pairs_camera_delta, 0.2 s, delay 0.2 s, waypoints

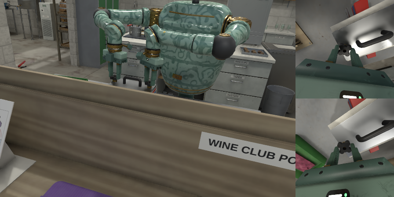R -159 -110 1071, -7 91 41, 83 28 -48, 36. L 8 -79 1031, -9 91 41, -60 -38 70, 36. Base. Camera 527, 7 -90 -42

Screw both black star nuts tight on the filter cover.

R: position x=+1 y=-1 z=+3 rotation rx=-1.5 ry=+25.9 rz=+11.7 grip=+17 | L: position x=+3 y=+1 z=+4 rotation rx=-2.4 ry=+26.4 rz=+10.9 grip=+17 | base forward=+0 left=+0 turn_left=+0.0
